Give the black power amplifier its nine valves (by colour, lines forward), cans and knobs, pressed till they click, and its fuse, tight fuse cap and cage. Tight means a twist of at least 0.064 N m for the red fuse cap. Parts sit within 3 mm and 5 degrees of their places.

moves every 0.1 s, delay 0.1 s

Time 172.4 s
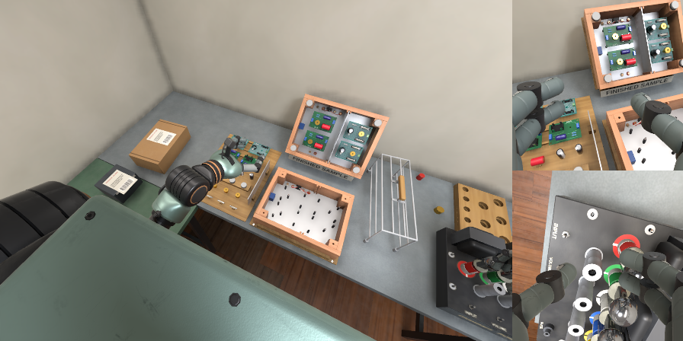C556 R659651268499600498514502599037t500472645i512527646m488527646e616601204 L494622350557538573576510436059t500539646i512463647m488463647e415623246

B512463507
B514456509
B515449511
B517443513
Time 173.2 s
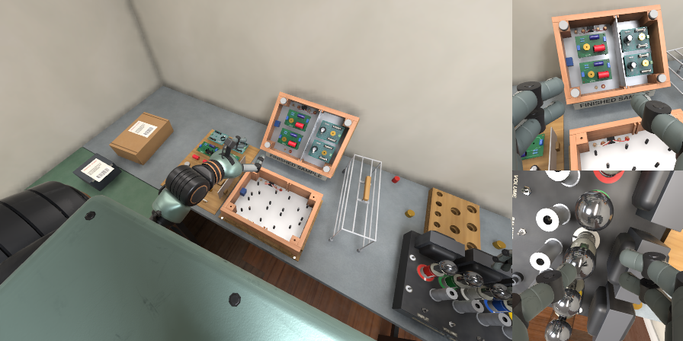C556 R659651269499600498514502599037t500472645i512527646m488527646e616602204 L494622350557538573576510436059t500539646i512463647m488463647e414623247

B521431515
B521432515
B521435514
B519440513
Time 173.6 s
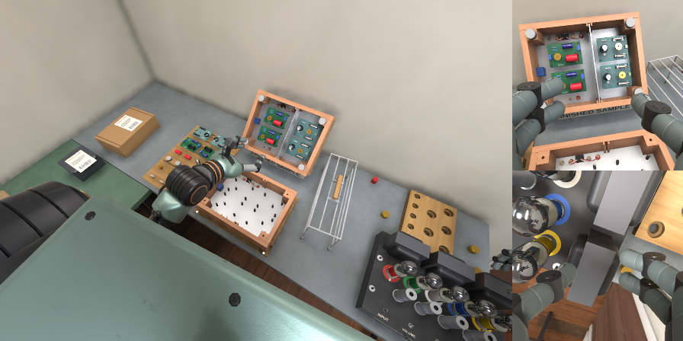C556 R659651269499600498514502599037t500472645i512527646m488527646e614601204 L493622350557538573576510436059t500539646i512463647m488463647e413623247

B517446511
B514452510
B513459509
B510468507
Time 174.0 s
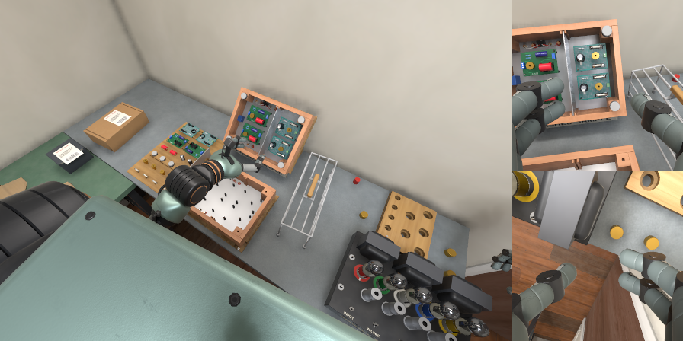C556 R658652269499600498514502599037t500472645i512527646m488527646e614601204 L493622350557538573576510436059t500539646i512463647m488463647e412623247

B507476505
B504486503
hold
hold
